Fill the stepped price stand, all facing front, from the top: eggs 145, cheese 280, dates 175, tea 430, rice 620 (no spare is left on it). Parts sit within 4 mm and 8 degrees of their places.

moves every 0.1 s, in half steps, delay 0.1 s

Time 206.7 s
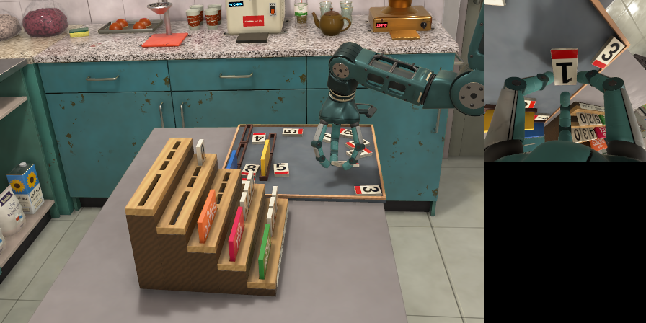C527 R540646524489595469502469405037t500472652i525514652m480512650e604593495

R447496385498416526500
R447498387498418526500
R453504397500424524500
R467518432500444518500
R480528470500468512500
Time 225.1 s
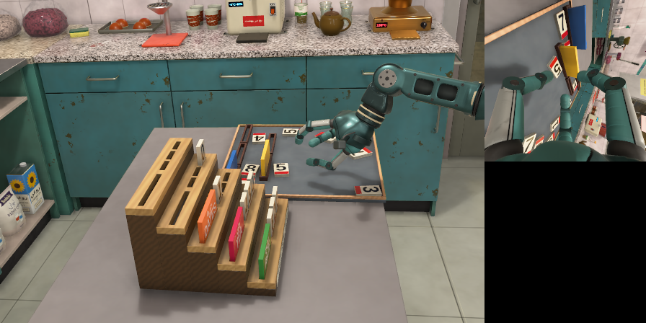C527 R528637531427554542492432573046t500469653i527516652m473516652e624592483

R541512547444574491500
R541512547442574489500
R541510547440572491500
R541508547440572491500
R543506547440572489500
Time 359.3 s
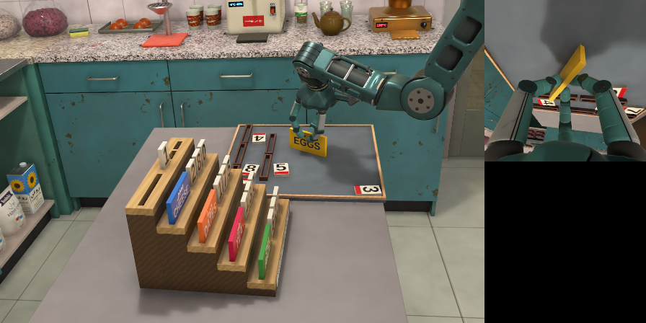C527 R529644565481597515437500423013t500485653i513508652m488507653e584599508

Rt500513494i488493494m511494494
R500496500i489494494m511494494
R500486500
R498472500
R494458494500496500500
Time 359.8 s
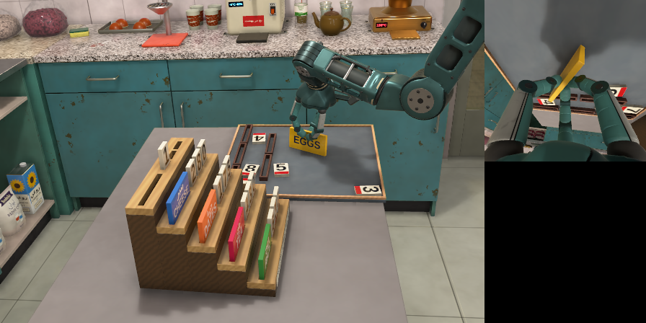C527 R529643565481597515437500423008t500485653i509505651m491505651e584599508

R486446484500490500500
R463442458496472498500
R441442429494456498500
R429446413492446498500
R427450407492442498500
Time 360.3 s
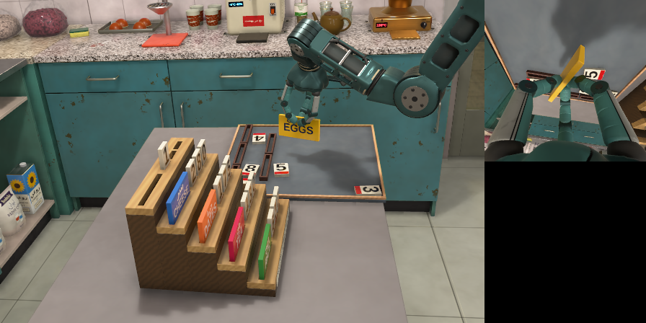C527 R521629556479597509453499412007t500485653i509505651m491505651e580597507

R427450405492440498500
R429452403492440498500
R429450403492442498500
R431450403494442500500
R433450401494440502500
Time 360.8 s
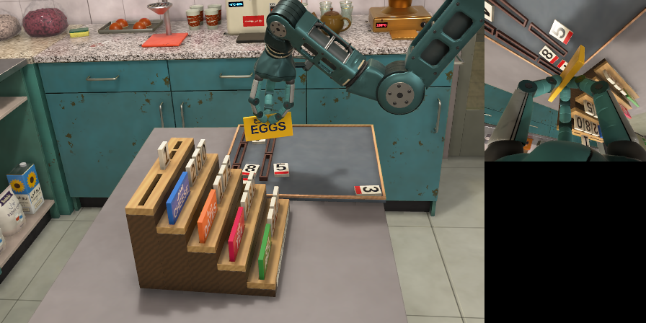C527 R502615529482598491508493401007t500485654i509505651m491505651e568592502

R435452399494442502500
R437452399494442502500
R439456397492442504500
R439460395494444506500
R437466393494448508500
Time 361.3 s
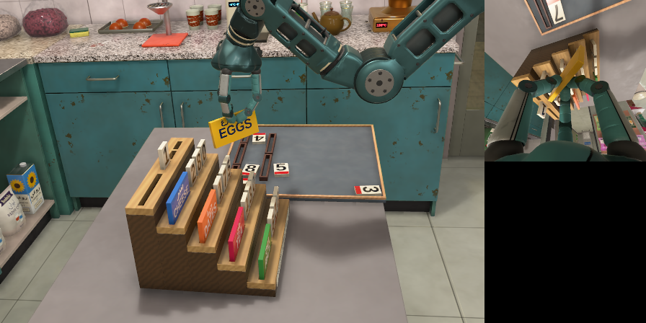C527 R484602500490597478560488421007t500485654i509505651m491505651e554582495

R431474393496450510500
R427480395498452514500
R423484397498456516500
R423490401498458518500
R423502413502460520500
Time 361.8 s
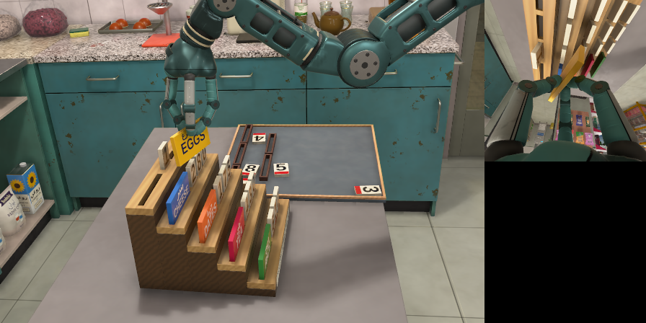C527 R465595471493596472591494458007t500485654i509505651m491505651e543569485

R427514429504464522500
R452524461502478516500
R480532488500490508500
R494524504500498504500
R498508506
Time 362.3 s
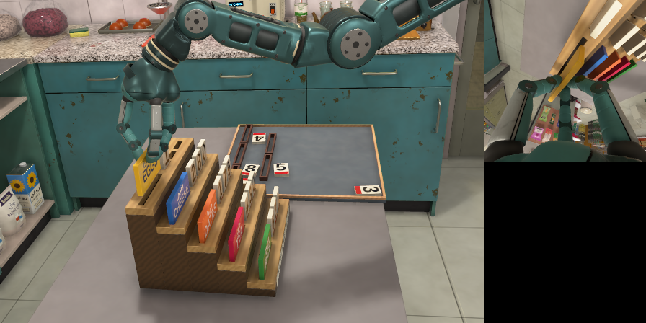C527 R450599455489595472598507484007t500485654i509505651m491505651e538560479

hold
hold
hold
R500504502500502500500
R500506502500504500500
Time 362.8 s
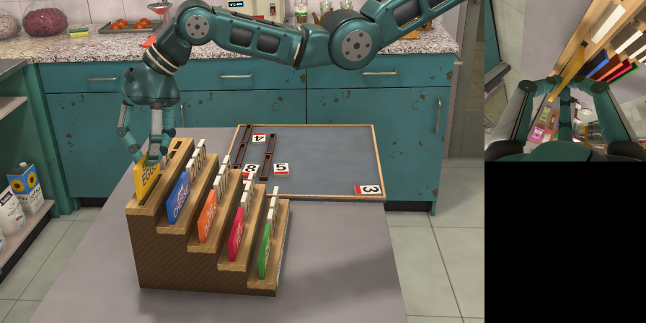C527 R450600455487595472598508484007t500485654i509505651m491505651e538560479

R502510504500504500500
R502510502
R500508502
R500506504
R500506506
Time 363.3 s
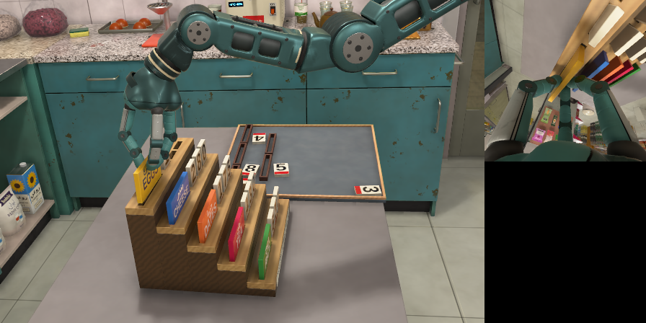C527 R450603456487595472598508482007t500485654i509505651m491505651e539562479

R500504506
R500504504
R500506502502500500500
R500510500506500500500
R500510498508500500500
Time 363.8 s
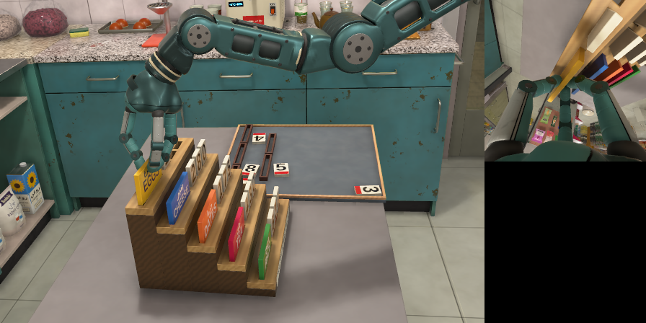C527 R450604457487595472598508482007t500485654i508505651m492505651e539562479

R500510496508500498500
R498508496506500498500
R500506498
R500504500
hold
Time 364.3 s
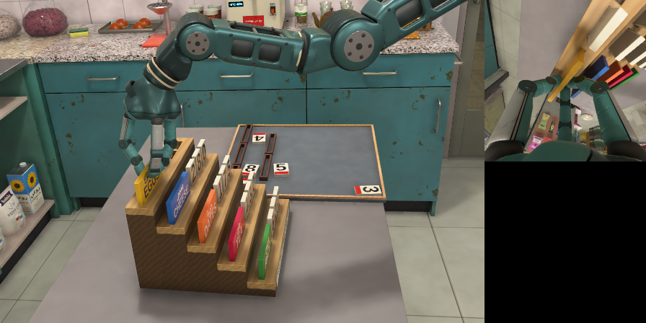C527 R450606456488597478598508482006t500484654i508505651m492505650e538560477

hold
Rt500509496i495497497m505497497
Rt500502499i499499499m501499499
Rt500499500i501500500m499500500
Rt500499500i502501500m498501500
R500504500t500499499i502501500m498501500
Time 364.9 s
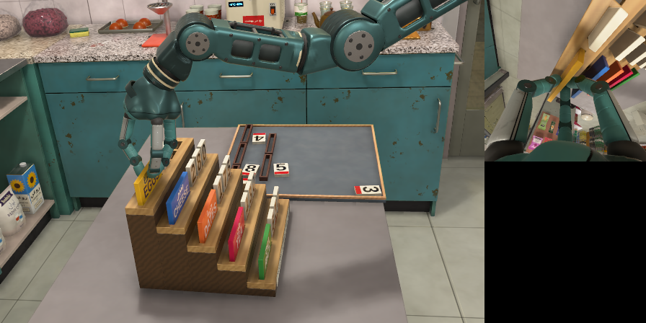C527 R449607456488597478598508482009t500482654i509505650m491505650e538560477

Rt500498499i503502500m497502500
Rt500497499i505503501m495503501
Ri507504502m494503502
Rt500500499i505503502
hold
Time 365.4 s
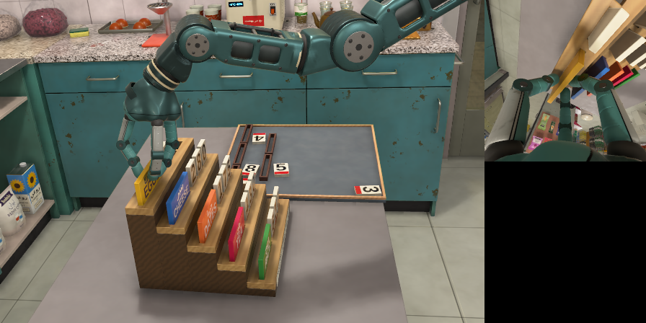C527 R449607456488597478598508482019t500479653i514508651m486508651e538561477

Rt500501500
hold
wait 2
R500486500
R502470502
R506460508500502500500
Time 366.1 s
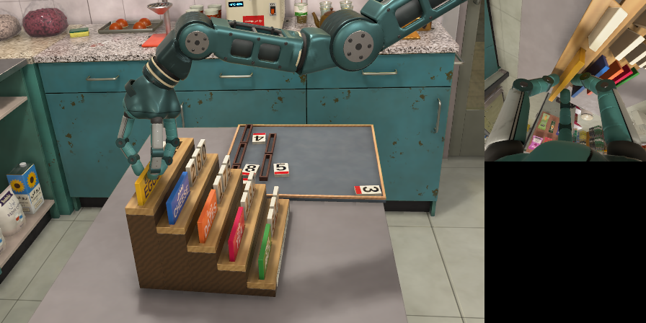C527 R449605456488597477598508482022t500480653i517510652m484509652e538560477

R516460518502504496500t500498500i502501500m497502500
R541470545502510492500t500492500i507504500m492505500
R567488573502518488500t500489500i510506500m489506500
R583512591502522484500
R587530597502524482500
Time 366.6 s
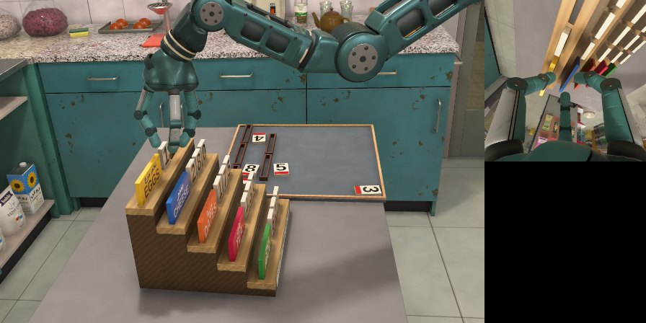C527 R460598468491598480596503472039t500471653i524514652m476514652e542567481

R587544599504524482500
R583550597504524482500
R579556597502524484500
R577558597502524484500
R577560599502524484500
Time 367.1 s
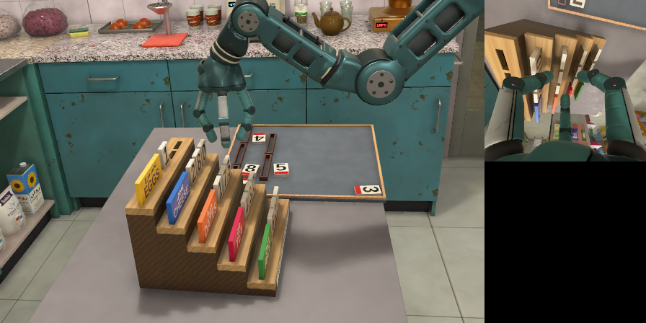C527 R484611495502599483587490451046t500469653i527516653m473516652e554583492

R575558599502524486500
R575558597504524486500
R575558597504524488500
R573556595504524488500
R569552587504522490500
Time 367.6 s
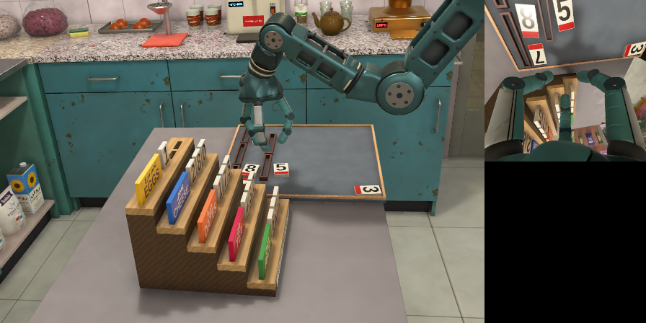C527 R505627522510598484571482432046t500469653i527516653m473516652e568592502

R553540567502518492500
R535526542502512496500
R516512520
hold
R500500498500500498500
